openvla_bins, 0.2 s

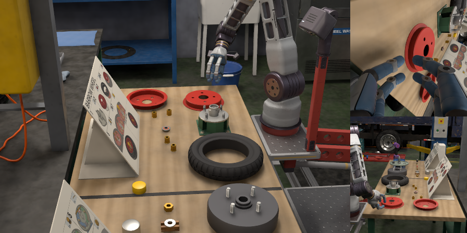R 168 -171 2084, -27 90 -34, -23 -41 -88, 13, tips 18 -14 147, 18 15 147, -18 15 147, -18 -15 147. Base. Camera 866, -1 -89 -46

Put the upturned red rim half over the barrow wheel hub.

128 126 128 128 128 128 27 128 128 128 128 128 128 128 128 128 128 128 128 128 128 128
